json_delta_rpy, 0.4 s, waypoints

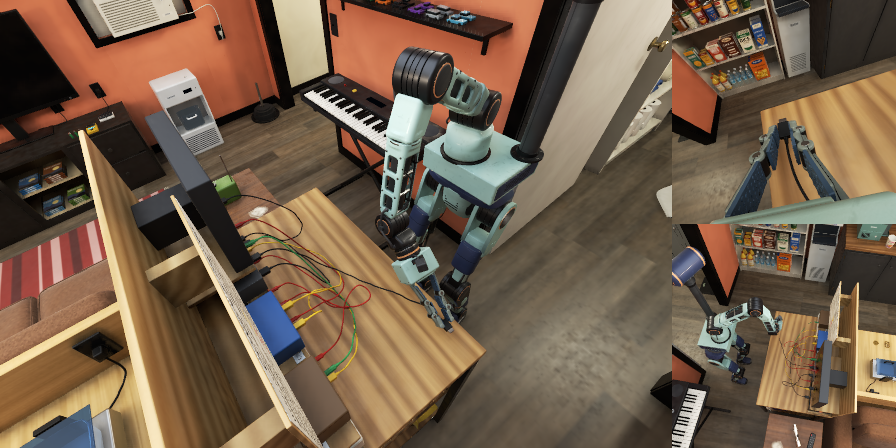R 426 291 70, 6 76 -65, 100 -8 0, 19. Base. Camera 800 487 889, -32 -58 -74, -80 59 -11

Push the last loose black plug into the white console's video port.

{"arm": {"position": {"x": 58.8, "y": 1.9, "z": 10.4}, "rotation": {"roll": 0.3, "pitch": 0.1, "yaw": -24.7}, "grip": 0.00}}
